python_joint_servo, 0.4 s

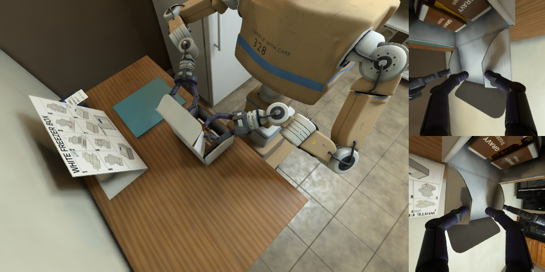R joints 47 54 -55 133 -26 -36 -11, 453 -116 1001, 70 63 -35, -67 74 0, 33, tips 0 -26 145, 0 24 147. L joints 34 23 -38 127 -44 -53 -21, 451 22 1001, 70 -63 -34, 67 74 0, 30, tips 0 23 146, 0 -24 146. Torso joints 469. Base. Camera 634 281 1574, -25 -39 -89, -75 66 -8
right.servo_j([0.825, 0.938, -0.965, 2.313, -0.445, -0.623, -0.195])
right.gripper.move(0.033)
right.move_thumb(0.000, -0.026, 0.145)
right.move_index(0.000, 0.024, 0.147)
left.servo_j([0.601, 0.395, -0.655, 2.223, -0.764, -0.927, -0.371])
left.gripper.move(0.030)
left.move_thumb(0.000, 0.023, 0.146)
left.move_index(0.000, -0.024, 0.146)
torso.move(0.469)
base.move(0.000, 0.000, 0.000)

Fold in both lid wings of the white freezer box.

right.servo_j([0.768, 1.166, -0.895, 2.207, -0.384, -0.252, -0.301])
right.gripper.move(0.055)
right.move_thumb(0.000, -0.039, 0.146)
right.move_index(0.000, 0.037, 0.147)
left.servo_j([0.584, 0.637, -0.519, 2.224, -0.826, -0.626, -0.348])
left.gripper.move(0.051)
left.move_thumb(0.000, 0.037, 0.146)
left.move_index(0.000, -0.037, 0.146)
